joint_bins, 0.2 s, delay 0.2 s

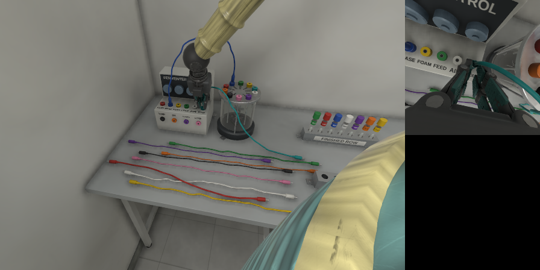R joints 130 3 26 99 -69 -38 98, 824 -58 163, 33 -17 -93, -47 -88 0, 12. Torso joints 661. Base. Camera 134 133 602, 73 -20 -66, -27 -96 -1

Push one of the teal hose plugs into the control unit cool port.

127 127 127 128 128 129 129 1 128 128 128 128
